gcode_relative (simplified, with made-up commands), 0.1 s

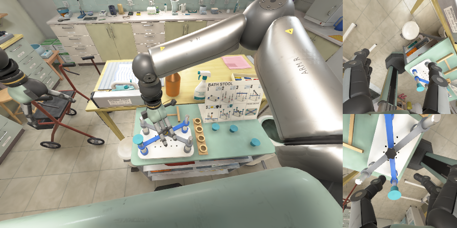R 424 1 268, -8 -4 -100, -91 -40 9, 63, tips 0 -42 145, 23 103 129, 0 39 147, -23 102 130. L 517 429 365, -1 0 -100, 65 -76 -1, 126, tips 0 76 145, 23 -74 147, 0 -74 147, -23 -74 147. Base. Camera 129 -10 760, 59 -10 -80, -16 -99 0

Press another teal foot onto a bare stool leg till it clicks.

T1 G91 G1 X3.4 Y-20.0 Z0.2 A0.2 B-0.2 C0.9 S63.8
